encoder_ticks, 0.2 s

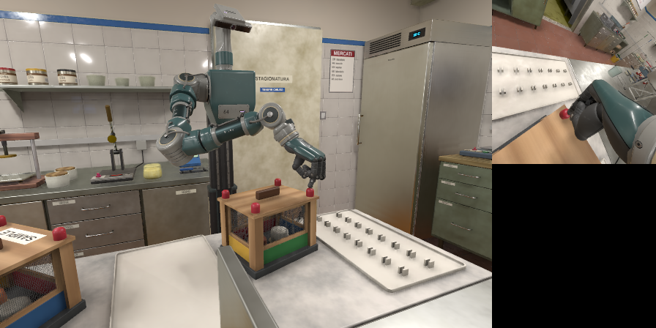R joints 50 15 -57 93 41 -71 15, 557 110 203, 2 2 -100, 70 71 3, 0, tips 21 44 80, 18 43 123, 6 43 74, -10 40 66, -22 39 60. Torso joints 891. Base. Camera 1165 -286 406, -93 31 -19, 32 95 -2
2620,2218,1402,3103,2517,1244,2213,0,21,44,80,18,43,123,6,43,74,-10,40,66,-22,39,60,891,0,0,2048

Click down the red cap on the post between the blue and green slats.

2604,2223,1391,3089,2510,1252,2206,0,21,45,80,17,50,125,6,43,74,-10,40,67,-22,39,60,889,0,0,2048
